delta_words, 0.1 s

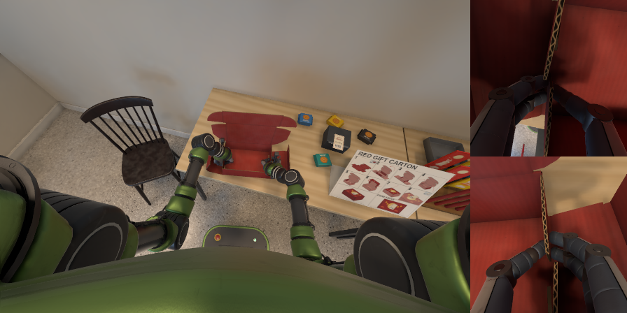R 186 874 416, 6 69 72, 100 0 -8, 0, tips 0 -7 145, 12 8 146, -12 7 146. L -58 870 398, 1 100 9, 100 0 -8, 0, tips 0 8 144, 12 -7 147, -12 -7 146. Base. Camera 1700, 0 89 45, 100 0 0

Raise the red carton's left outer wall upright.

R left 2 down 10 near 4 tipaway 2t500514493i500491496m500488495 L right 8 down 2 tipaway 0t500501500i500499500m500500500 B500500500
